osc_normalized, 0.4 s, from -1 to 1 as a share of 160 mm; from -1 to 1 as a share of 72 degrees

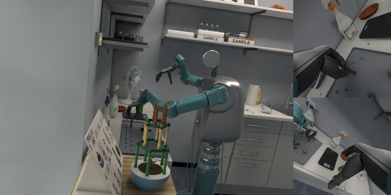R 411 -290 347, 0 0 -100, 100 0 0, 96, tips 15 -12 123, 21 106 124, 4 106 125. L 613 -30 87, 3 -2 -100, -95 31 -4, 21, tips 15 -29 124, 21 -65 125, 4 -64 125. Base. Camera 420 1710 607, 6 -98 -20, -99 -8 12

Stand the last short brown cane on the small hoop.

[0.000, 0.000, 0.000, 0.000, 0.000, 0.000, -1.00, 0.000, 0.000, 0.000, 0.000, 0.000, 0.000, 0.000, 0.000, 0.000, 0.000, 0.001, -0.100, 0.000, 0.000, 0.000, 0.57, 0.000, 0.000, 0.000, 0.000, 0.000, 0.000, 0.000, 0.000, 0.000, 0.000, 0.000, 0.000]
